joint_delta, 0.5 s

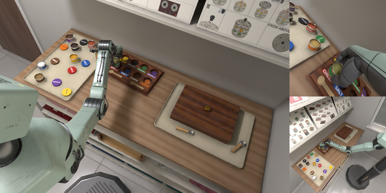R joints -40 45 66 -8 -75 7, 679 479 85, 2 -6 -100, 85 52 -1, 45, tips 20 24 148, 31 87 149, 8 88 149, -14 52 67. Torso joints 645. Base. Camera 117 -277 1075, 42 36 -83, 70 -71 5

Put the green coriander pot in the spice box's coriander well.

R593548400514562456485t502527493i498487497m500487496r500500500
